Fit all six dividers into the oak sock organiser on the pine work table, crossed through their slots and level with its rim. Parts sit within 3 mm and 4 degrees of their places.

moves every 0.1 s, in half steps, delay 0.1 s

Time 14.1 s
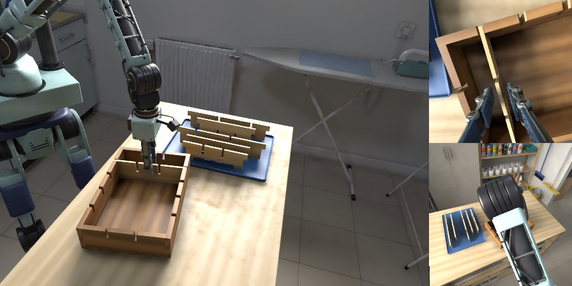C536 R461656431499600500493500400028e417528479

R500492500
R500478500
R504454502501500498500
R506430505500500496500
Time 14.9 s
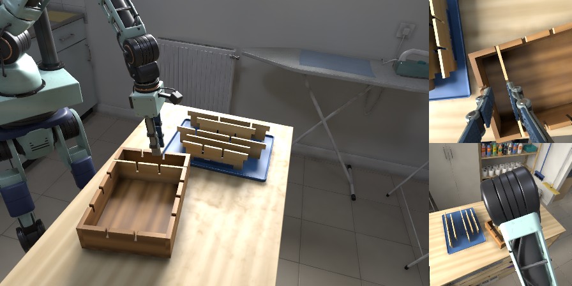C536 R469639436513599499490500401028e407518483

R576488545495508464500
R576494545495508464500
R574498544493508463500
R572502543494508462500
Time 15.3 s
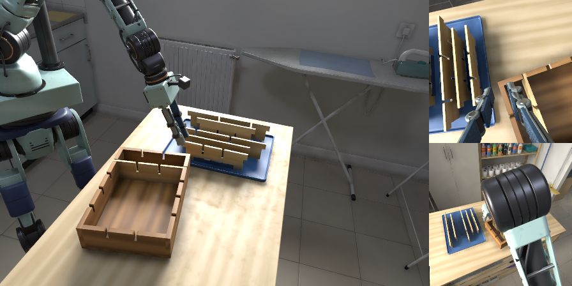C536 R487637447541591493483500401028e402514485

R562502538495508469500
R540504523495506478500
R525512517497502488500
R522508510499502488500
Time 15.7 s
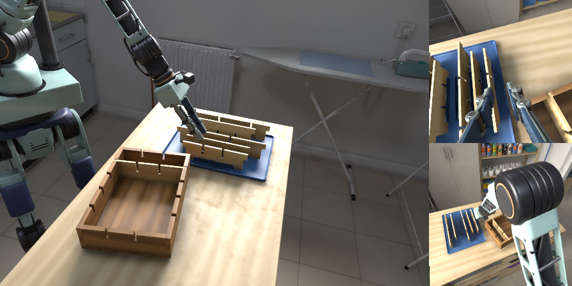C536 R496638453555583488479500402028e401514478

R526504515497502488500
R527500513497504488500
R532514522498502486500
R536526522498504481500
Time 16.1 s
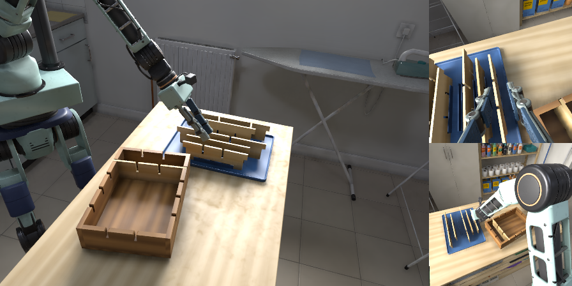C536 R501640457562577485477500403028e402517464

R529528514498502486500
R514522509500500491500
R503514504
R500506500
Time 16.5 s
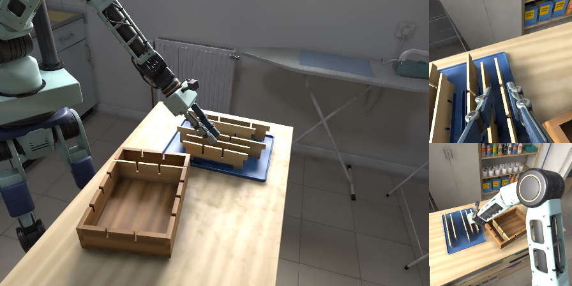C536 R506645460568572484476501403028e408524455

R500502500500500500500
hold
hold
R500512500
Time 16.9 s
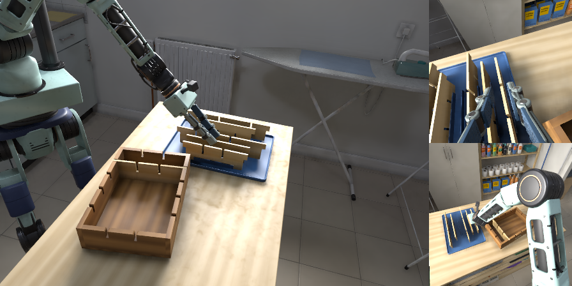C536 R506645460568571484476501403028e408525454

R500526500
R500542500
R500552500
R500544500
